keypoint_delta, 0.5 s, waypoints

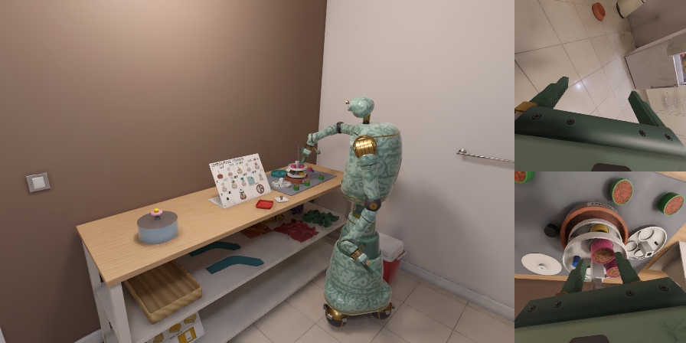R 355 595 2094, -32 94 13, -37 1 -93, 53. L 666 1033 1331, 63 60 -49, -9 -57 -82, 110. Base. Camera 1621, 0 30 95, 100 0 0

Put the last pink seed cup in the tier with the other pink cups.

R555497595509502505500502493 L500500500 B500500500
